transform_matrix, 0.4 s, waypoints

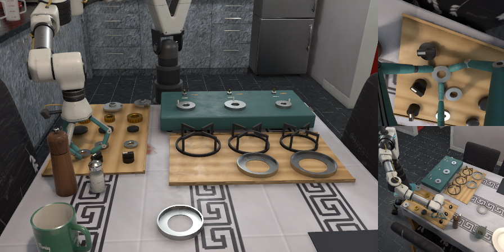R 537 -619 -13, 0 1 -100, -74 67 0, 39, tips 0 -25 167, 22 13 167, -23 13 167. Base. Camera 1468 -867 549, -75 50 -44, 56 83 1
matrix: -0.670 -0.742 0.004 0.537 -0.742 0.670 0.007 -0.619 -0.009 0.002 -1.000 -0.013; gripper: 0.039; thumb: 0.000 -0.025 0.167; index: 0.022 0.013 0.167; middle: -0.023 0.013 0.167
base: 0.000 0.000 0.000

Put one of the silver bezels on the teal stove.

matrix: -0.650 -0.760 0.000 0.530 -0.760 0.650 0.009 -0.598 -0.007 0.005 -1.000 0.013; gripper: 0.023; thumb: 0.000 -0.021 0.165; index: 0.015 0.009 0.165; middle: -0.017 0.010 0.165
